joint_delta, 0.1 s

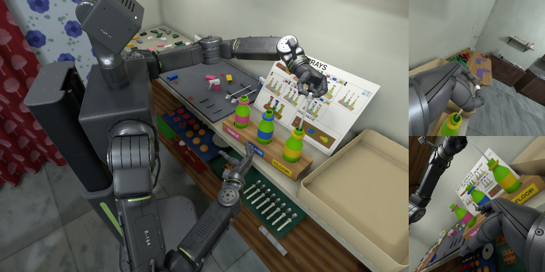R joints -9 48 -21 127 119 -22 11, 375 -73 937, -14 99 0, 99 14 0, 81, tips 13 -10 103, 18 89 104, 3 90 105, -11 90 102, -24 88 86. L joints 89 16 -75 63 135 -49 21, 582 -109 1143, -52 -77 -38, -83 56 0, 3, tips 14 -27 90, 15 -47 92, 5 -37 53, -9 -36 47, -18 -35 43. Torso joints 682. Base. Camera 181 -604 1569, 12 69 -71, 98 -21 -4

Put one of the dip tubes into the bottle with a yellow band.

Rt500500500i500500500 L442504504511484520461497t500496499i501504498m500500500r500500500l500500500 B500500500
